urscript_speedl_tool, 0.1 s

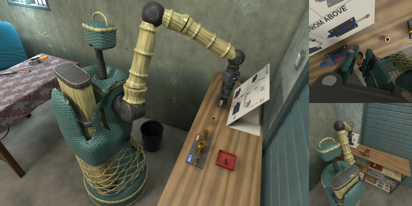R 432 682 934, 0 100 0, -92 0 -38, 19. Base. Camera 856, 0 63 78, 100 0 0

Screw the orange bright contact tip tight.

speedl(in_tool([-0.003, -0.031, -0.002, -0.01, -0.04, -2.24]), a=5)
rq_move(211)
set_base([0.000, 0.000, 0.00])
